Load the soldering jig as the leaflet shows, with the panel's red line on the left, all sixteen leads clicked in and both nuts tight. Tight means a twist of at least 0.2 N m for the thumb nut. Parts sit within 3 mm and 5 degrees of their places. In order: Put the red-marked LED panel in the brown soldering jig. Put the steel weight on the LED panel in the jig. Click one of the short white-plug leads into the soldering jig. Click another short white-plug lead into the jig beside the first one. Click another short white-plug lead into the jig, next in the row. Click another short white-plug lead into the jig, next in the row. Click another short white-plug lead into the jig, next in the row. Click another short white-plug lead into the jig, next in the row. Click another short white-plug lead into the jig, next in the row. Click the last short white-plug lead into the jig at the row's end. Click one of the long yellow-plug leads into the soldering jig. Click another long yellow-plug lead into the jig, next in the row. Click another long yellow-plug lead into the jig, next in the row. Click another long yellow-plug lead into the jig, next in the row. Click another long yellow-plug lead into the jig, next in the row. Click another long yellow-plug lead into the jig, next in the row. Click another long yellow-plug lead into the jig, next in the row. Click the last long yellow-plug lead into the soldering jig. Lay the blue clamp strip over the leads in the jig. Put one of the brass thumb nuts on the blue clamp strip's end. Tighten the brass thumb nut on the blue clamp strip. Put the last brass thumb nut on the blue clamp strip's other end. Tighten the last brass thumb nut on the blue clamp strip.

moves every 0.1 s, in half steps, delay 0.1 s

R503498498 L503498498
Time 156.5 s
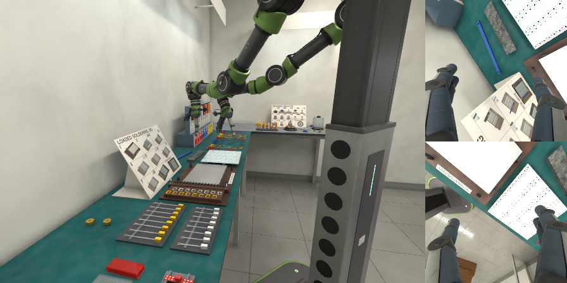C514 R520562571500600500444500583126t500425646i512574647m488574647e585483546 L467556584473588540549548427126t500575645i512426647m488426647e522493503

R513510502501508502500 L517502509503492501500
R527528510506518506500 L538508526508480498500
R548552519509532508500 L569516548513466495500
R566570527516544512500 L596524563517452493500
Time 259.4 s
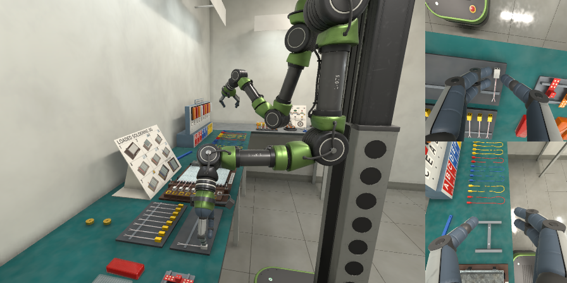C514 R529526619513578561599493488062t500460646i512539646m488539647e585537536 L497607393500600500484500401015t500517645i512484647m488484647e585540410

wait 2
L498510499500496500500
L496522501500494500500
L496528501500494500500
L498524501
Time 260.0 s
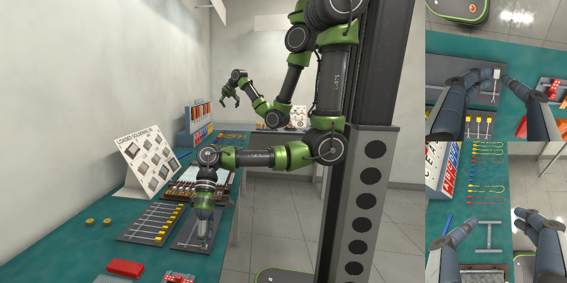C514 R529526619513578561599493488062t500460646i512539646m488539647e585537536 L496608394500600500486500401015t500517645i512484647m488484647e584540410

L499518502
L501510502t500497501i500505500m500504500
L502506499t500496501i500506500m500505500
L502502494t500495500m500505500
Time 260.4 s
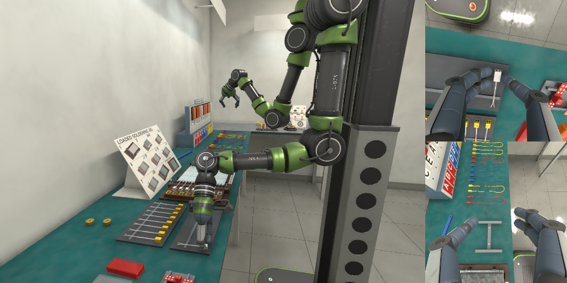C514 R529526619513578561599493488062t500460646i512539646m488539647e585537536 L496612394500600500487500401014t500516645i512485647m488485647e583540410

L502500492t500497499i500503499m500502499
L502498494t500494497i500505498m500505498
L501488496t500490495i500508496m500508496
L501476498t500490495i500508496
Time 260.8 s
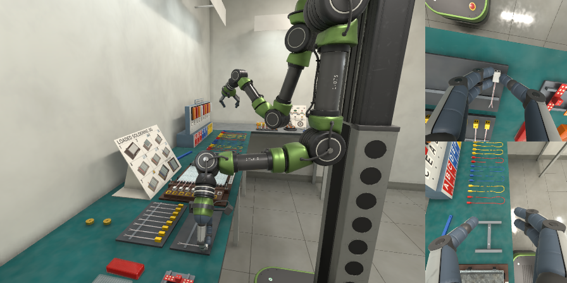C514 R529526619513578561599493488062t500460646i512539646m488539647e585537536 L496612393500600500487500401008t500514646i512489647m488488647e583540410

L502460499t500490496i500509496m500509497
L503450503
L506450516500508500500
L507456537500518500500
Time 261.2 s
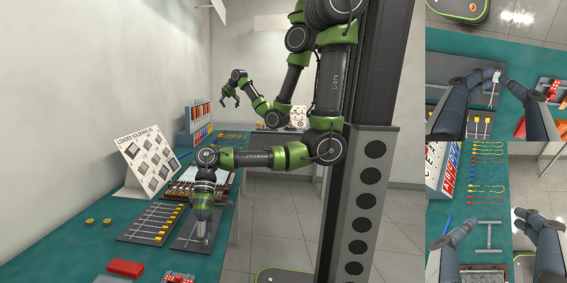C514 R529526619513578561599493488062t500460646i512539646m488539647e585537536 L496607393500600500487500401007t500512645i512489646m488488646e584540410

L513472568500540500500
L517484600500562500500
L524494628500582500500
L529496648502594501500
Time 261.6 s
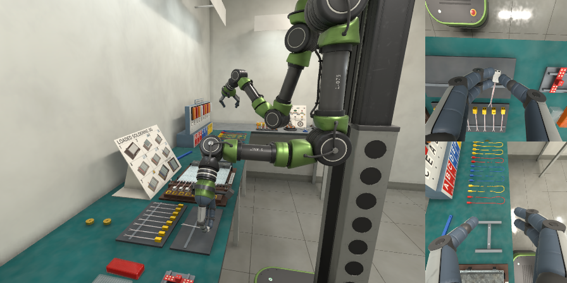C514 R529526619513578561599493488062t500460646i512539646m488539647e585537536 L497602402500600500470500405007t500513645i512489646m488488646e588540409

L532498660502598501500
L531498663502600501500
L531500665502602501500
L531500665502602499500
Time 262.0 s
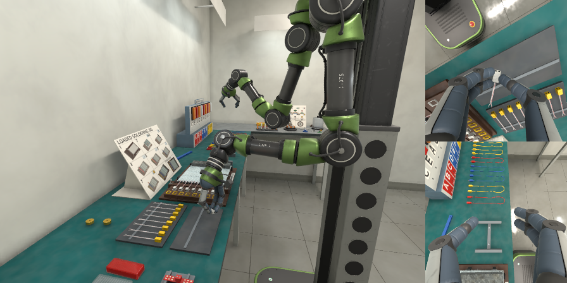C514 R529526619513578561599493487062t500460646i512539646m488539647e585537536 L502601427500600499425499433007t500513645i512489646m488488646e593539404

L531500665502602499500
L530500661504598499500
L527502642504590501500
L523504618504578501500
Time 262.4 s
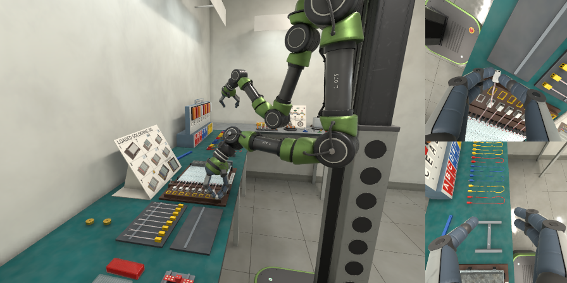C514 R529526619513578561599493488062t500460646i512539646m488539647e585537536 L506601454500600499401500484007t500513645i512489646m488488647e590540402

L517514585502556501500
L511522559502534499500
L506520533502516499500
hold
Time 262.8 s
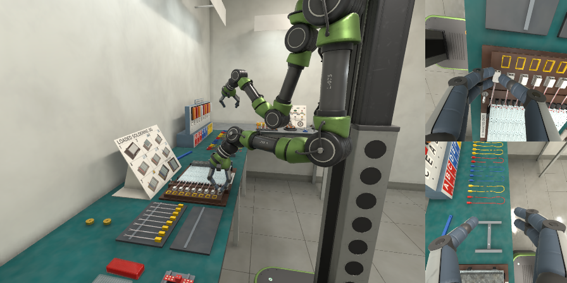C514 R529526619513578561599493488062t500460646i512539646m488539647e585537536 L509603471499600499402500520007t500513645i512489646m488488647e586540404

hold
hold
hold
L501502498502488501500
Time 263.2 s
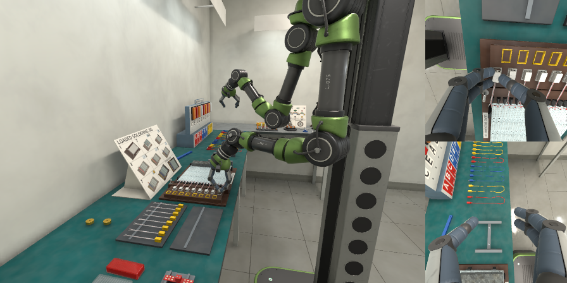C514 R529526619513578561599493488062t500460646i512539646m488539647e585537536 L510605473500600500403500523007t500513645i512489646m488488647e585540405

L498506499502476501500
L498508499500476500500
L498508499
L501508498
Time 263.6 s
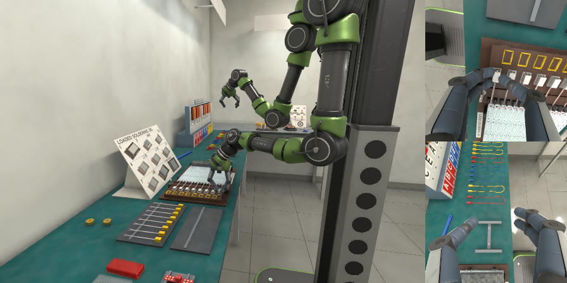C514 R529526619513578561599493488062t500460646i512539646m488539647e585537536 L509606473500600500401500513007t500513645i512489646m488488647e584540406

L502510499
L502512499
L502514499
hold
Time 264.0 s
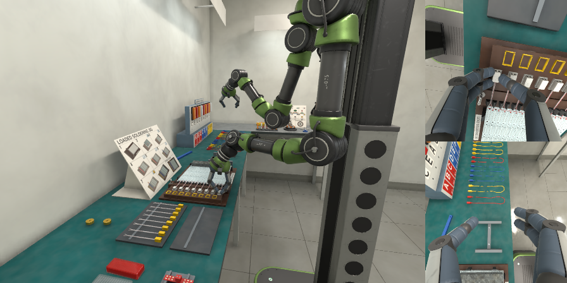C514 R529526619513578561599493488062t500460646i512539646m488539647e585537536 L509607473500600500401500512007t500513645i512489646m488488646e584540406

hold
hold
L501502496
L501498496t500491497i500507498m500509496
L501498498
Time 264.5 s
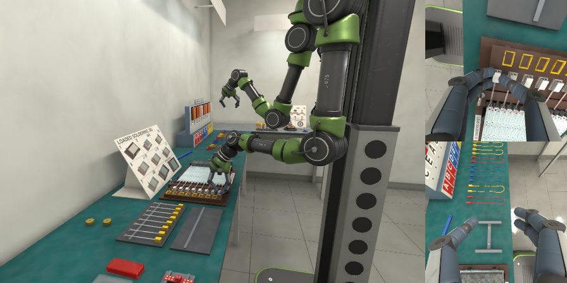C514 R529526619513578561599493488062t500460646i512539646m488539647e585537536 L509607473500600500401500512006t500513645i512490646m488489646e583540407

L500502500
L501504498
hold
L502504494
hold
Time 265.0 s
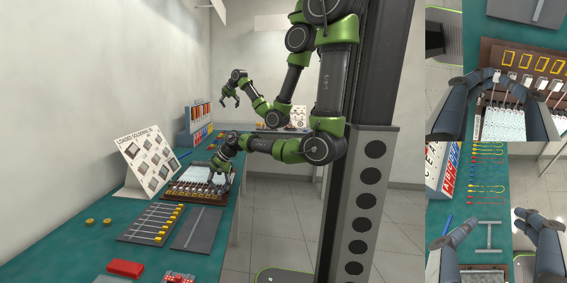C514 R529526619513578561599493488062t500460646i512539646m488539647e585537536 L509607473500600500401500512007t500513645i512489646m488489646e583540407

L503504495
L505504495
hold
L505506497
L504506499
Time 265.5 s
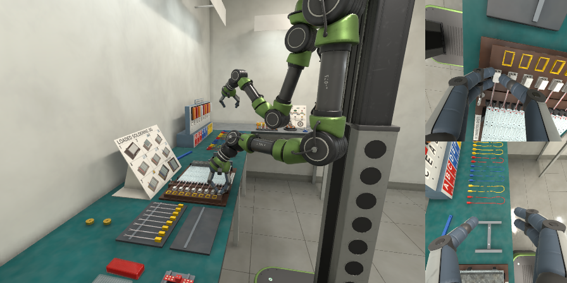C514 R529526619513578561599493488062t500460646i512539646m488539647e585537536 L509607473500600500401500512007t500513645i512490646m488489646e584540406

hold
L502506499
L501508496
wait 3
L503502497
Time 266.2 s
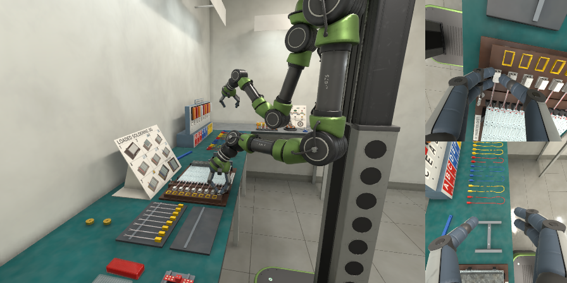C514 R529526619513578561599493488062t500460646i512539646m488539647e585537536 L509608473500600500401500512006t500513645i512490646m488489646e583540407

L503496497
L502492499
L504488501
L503490503
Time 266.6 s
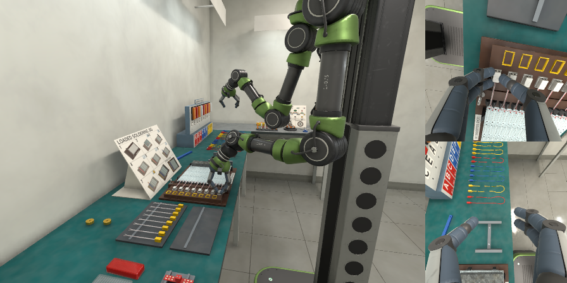C514 R529526619513578561599493488062t500460646i512539646m488539647e585537536 L509607473500600500401500512007t500513645i512489646m488489646e583540407

hold
hold
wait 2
L501500498
L499502498500502500500
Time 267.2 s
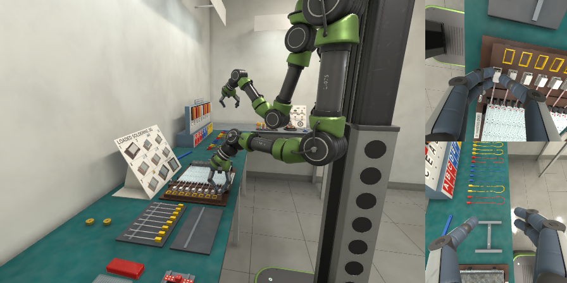C514 R529526619513578561599493488062t500460646i512539646m488539647e585537536 L509606474500600500401500512007t500513645i512489646m488489646e583540407

L499504498
L501508498
L502510499
L502512499
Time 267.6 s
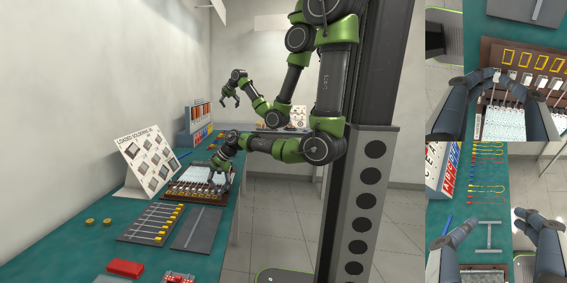C514 R529526619513578561599493488062t500460646i512539646m488539647e585537536 L509607473500600500401500512007t500513645i512489646m488489646e583540407

hold
hold
hold
L501498498t500493497i500506498m500506498
L501494498t500498499i500502499m500502499
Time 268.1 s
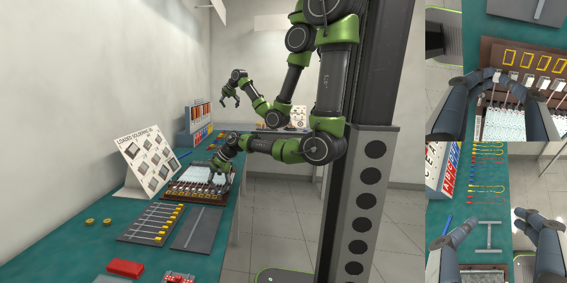C514 R529526619513578561599493488062t500460646i512539646m488539647e585537536 L509608474500600500401500512007t500513645i512489646m488489646e583540407

L501484498t500501500i500499500m500499500
L499474498t500502500i500498500m500498500
L489466493502494501500t500503500i500497500m500498500
L479468486500484500500i500496500
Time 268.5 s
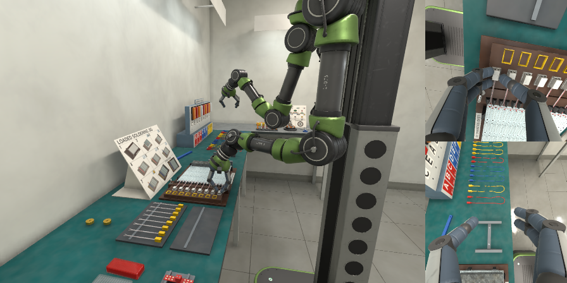C514 R529526619513578561599493488062t500460646i512539646m488539647e585537536 L509606473500600500401500512010t500514645i512488647m488487646e583540407

L464476478500464500500m500498500
L453484473500442500500
L441492466500424500500
L430496461500412500500m500499500
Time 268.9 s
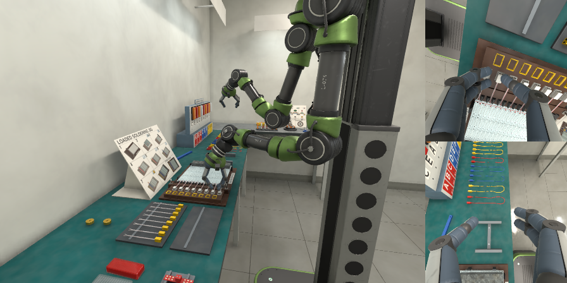C514 R529526619513578561599493488062t500460646i512539646m488539647e585537536 L503602470500600501400500491015t500517645i512484647m488485646e581540409

L421498454498408501500
L417498453498404501500
L417498453498404501500
L419498454500404500500
